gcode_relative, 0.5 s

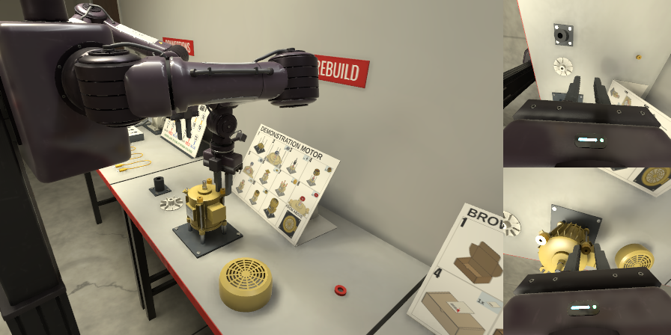R 395 -86 176, 0 0 -100, 23 -97 0, 26. L 476 242 241, 0 0 -100, 100 -10 0, 26. Base. Camera -110 -711 635, 64 64 -43, 71 -70 2

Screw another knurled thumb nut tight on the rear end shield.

T1 G91 G1 X-0.1 Y-0.1 Z-0.4 A0.0 B0.1 C11.9 S26.5
T2 G91 G1 X0.0 Y-0.3 Z0.1
